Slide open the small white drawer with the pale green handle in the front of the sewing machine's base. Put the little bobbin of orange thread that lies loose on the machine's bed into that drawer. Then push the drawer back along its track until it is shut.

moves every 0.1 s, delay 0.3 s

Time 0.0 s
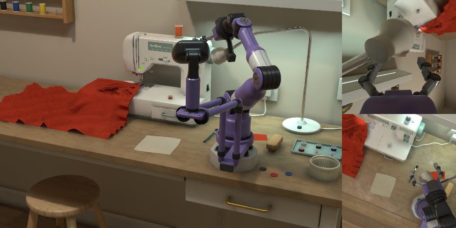C522 R541609678477554581406508468082

hold
R496500500499498500500
R490500500498496500500
R480502500496491500500
R468504499493485499500
R467503499493485499500
R476504499495490498500
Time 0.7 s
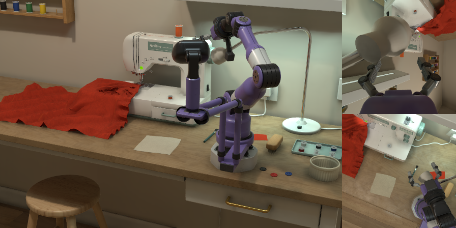C522 R535610678469558576409506458082

R483505497497492497500
R485504497498493497500
R485503498498494497500
R486504498498494497500
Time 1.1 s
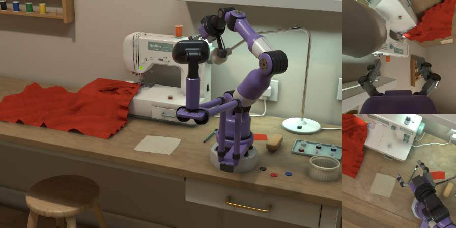C522 R525612677460564565417506444082

R486504497498494497500
R486504498498494497500
R480509498498490494500
R466520496497482486500
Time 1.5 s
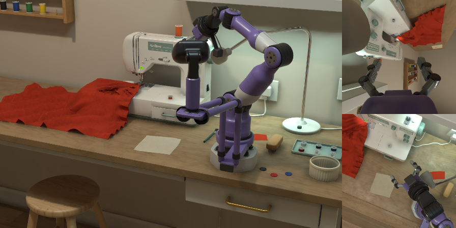C522 R519614676457568559423507436082

R459531497498475478500
R462538500502471473500
R471542504504470471500
R481543509506470470500
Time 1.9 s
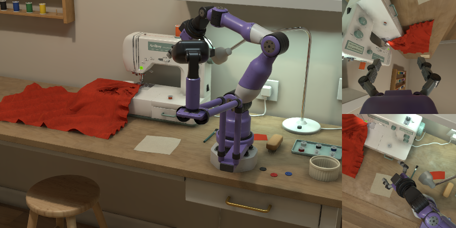C522 R504624676461581545450522417082

R489543514506470471500
R495543516506469471500
R500541519505469471500
R504539520504468472500
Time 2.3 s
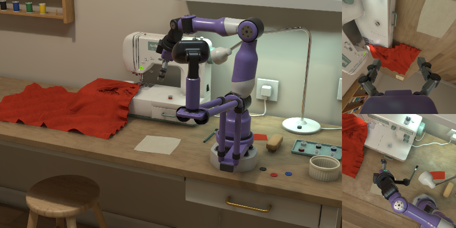C522 R496643680482591538506540408082

R507538520502468472500
R508537520501468473500
R508534519500468475500
R507529516499472479500
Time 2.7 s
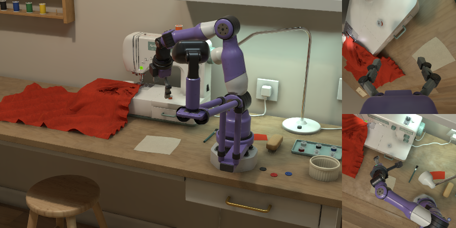C522 R498659687501592538557531424082

R505522512498478484500
R503514507498485489500
R502507504500492494500
R501503502
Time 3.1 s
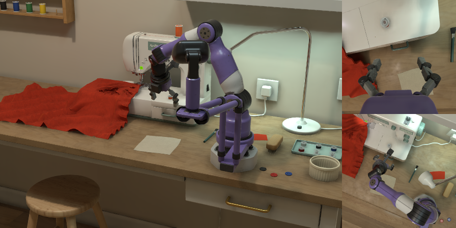C522 R500672694515591540589505455082

hold
hold
R501505502
R502511505500500500497
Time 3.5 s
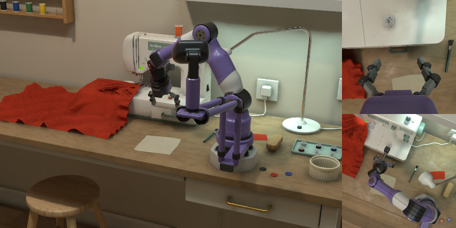C522 R501674695517590541592500462082

R503517507
R504520508500500500496
R503519507
R502514505
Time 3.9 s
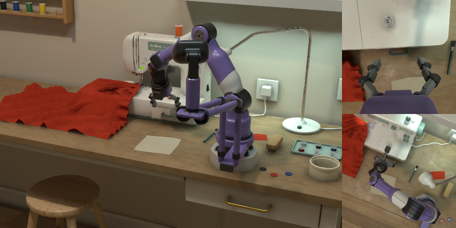C522 R502678697517590541592500462081

hold
R501501500
R500500500
R500500500500500500471
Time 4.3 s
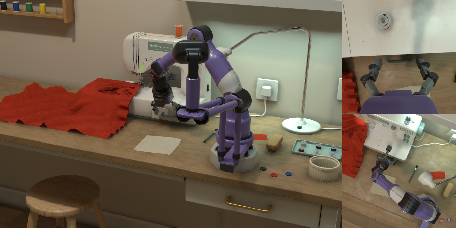C522 R503685700517590540592500462078

R500500500
hold
R500501501
hold
hold
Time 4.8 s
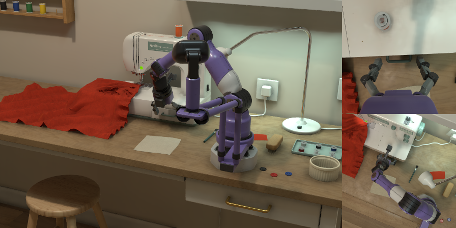C522 R503685700517590541592500462071

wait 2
R499502498
R498502495
R495502488
R493501482
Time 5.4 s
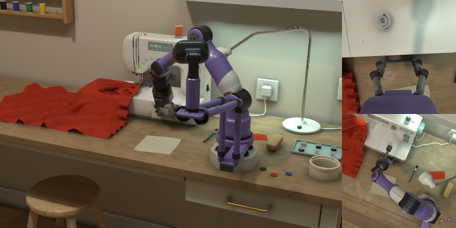C522 R503684699517590541592500462057

R491501479
R491501478
R491501478
R492501481
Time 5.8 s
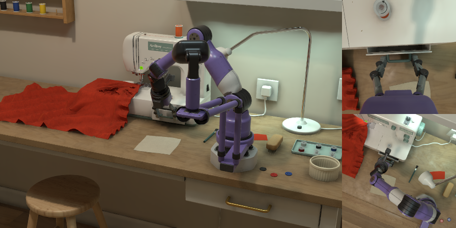C522 R500684693517589541592500462057

R494501486
R496501491499500501517
R498501495
hold
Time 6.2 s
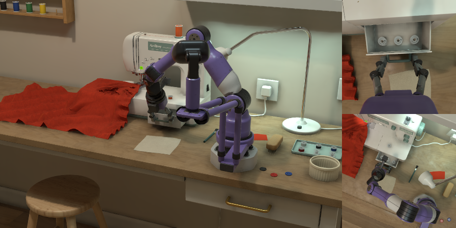C522 R497684685517589541592500462057

hold
R500501500
hold
hold
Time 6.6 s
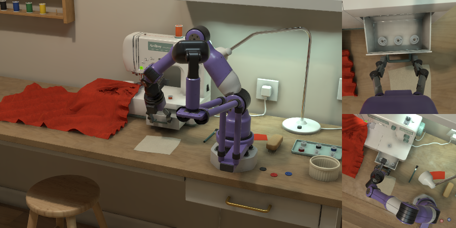C522 R496685683517590541592500462074

hold
R500494500
R500487500
R500476501
R501467505501500499491
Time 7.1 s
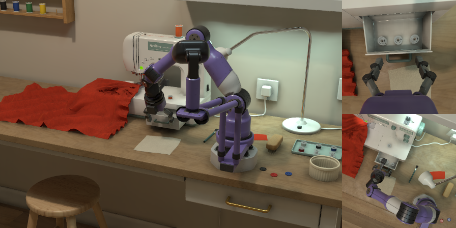C522 R496684683517590541592500462074

R504467517502500498500
R508471530503500499481
R510479540503500499500
R512486544503500498481
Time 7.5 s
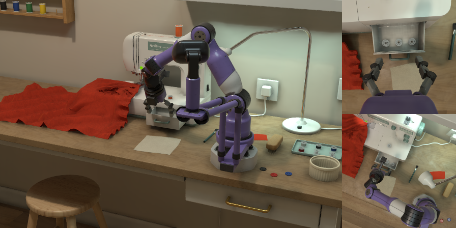C522 R497671687517589542592500462074

R512489543503500498500
R510491537503500499497
R507494527
R504496517
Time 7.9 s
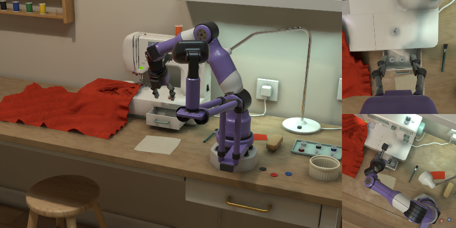C522 R502664705519587545592500462047

R502498508
hold
hold
R500500500501500500500
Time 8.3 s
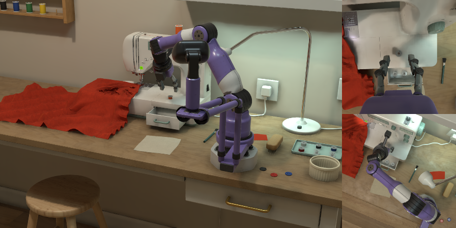C522 R504662713519587546592500462044

hold
hold
R500506501
R500512502
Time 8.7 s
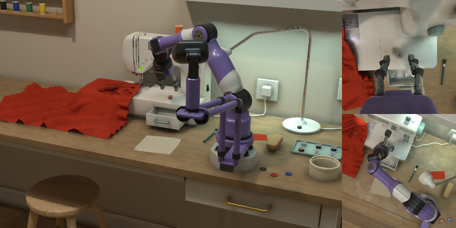C522 R504662713519586547592500462044

R501516504
R502518504
R501513502
R500506501500500500470
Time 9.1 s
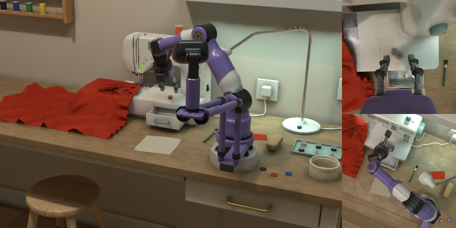C522 R504665714519586547592500462044

R500502500
R500501500
hold
hold
